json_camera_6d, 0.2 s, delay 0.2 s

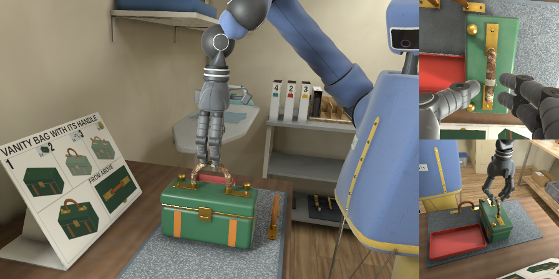R 8 34 849, -4 96 26, -23 25 -94, 25, tips 0 -24 176, 15 23 178, -15 23 178. Camera 496, 5 -96 -27
{"arm": {"position": [0.008, 0.034, 0.849], "rotation": [0.973, 0.101, -0.209, -0.228, 0.249, -0.941], "gripper": 0.025, "thumb": [0.000, -0.024, 0.176], "index": [0.015, 0.023, 0.178], "middle": [-0.015, 0.023, 0.178]}}

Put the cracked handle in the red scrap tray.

{"arm": {"position": [0.007, 0.049, 0.853], "rotation": [0.973, 0.100, -0.209, -0.228, 0.247, -0.942], "gripper": 0.018, "thumb": [0.000, -0.021, 0.176], "index": [0.015, 0.020, 0.178], "middle": [-0.015, 0.020, 0.178]}}
